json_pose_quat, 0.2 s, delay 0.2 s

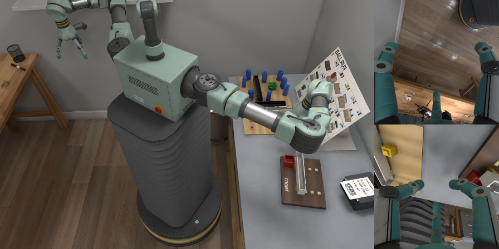R 286 -482 135, -9 24 -97, -96 -29 2, 54, tips 0 -35 146, 30 17 147, -31 18 147. L 49 607 280, 0 0 -100, 0 -100 0, 142, tips 0 82 147, 71 -41 147, -71 -41 147. Base. Camera -608 -653 1170, 49 42 -77, 58 -81 -7
{"right": {"position": [0.286, -0.482, 0.135], "rotation": [0.071, -0.795, 0.592, 0.111], "gripper": 0.054, "thumb": [0.000, -0.035, 0.146], "index": [0.030, 0.017, 0.147], "middle": [-0.031, 0.018, 0.147]}, "left": {"position": [0.049, 0.607, 0.280], "rotation": [0.001, 1.000, 0.000, -0.001], "gripper": 0.142, "thumb": [0.000, 0.082, 0.147], "index": [0.071, -0.041, 0.147], "middle": [-0.071, -0.041, 0.147]}, "base": [0.000, 0.000, 0.000]}

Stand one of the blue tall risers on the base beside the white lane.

{"right": {"position": [0.375, -0.408, 0.128], "rotation": [0.123, -0.846, 0.499, 0.140], "thumb": [0.000, -0.035, 0.145], "index": [0.030, 0.018, 0.147]}, "left": {"position": [0.050, 0.607, 0.280]}}
